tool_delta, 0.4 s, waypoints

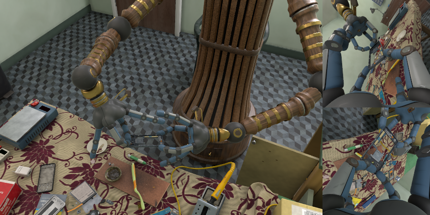R -129 792 601, 46 83 -32, 4 -37 -93, 7, tips 0 -13 163, 146 0 157, 0 13 163, -146 0 157. L -7 815 629, -99 1 -11, -11 29 95, 66, tips 0 42 178, 116 0 177, 0 -43 178, -116 0 177. Camera 972, -1 71 70, 100 1 0

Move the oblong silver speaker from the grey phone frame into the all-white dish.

R499500509500500500499t500500500i500500500m500500500r500500500 L500500500500499500486t500480492i500500500m500528488r500500500
